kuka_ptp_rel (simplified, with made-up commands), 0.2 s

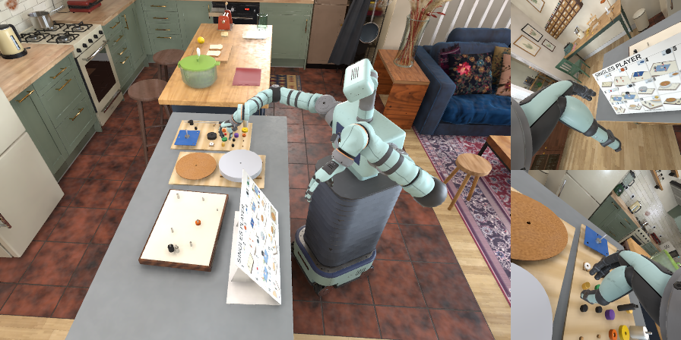R joints 61 75 -43 101 87 -116 126, 558 -414 110, 2 -1 -100, 60 -80 2, 30, tips 13 18 105, 20 61 105, 6 61 105. L joints 114 89 -62 99 129 -118 87, 493 330 394, 0 0 -100, -98 -20 0, 81, tips 13 10 103, 18 -89 104, 3 -90 105. Torso joints 211. Base. Camera 940 862 1089, -29 -68 -68, -92 39 1

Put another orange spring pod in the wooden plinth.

R: PTP_REL {A1 0.06, A2 -0.24, A3 -0.04, A4 -0.39, A5 -0.16, A6 0.10, A7 -0.25}
L: PTP_REL {A1 -0.08, A2 -0.27, A3 -0.05, A4 -0.29, A5 -0.16, A6 0.05, A7 -0.10}
SET_base({forward -25.5, left -10.0, turn_left -5.78})
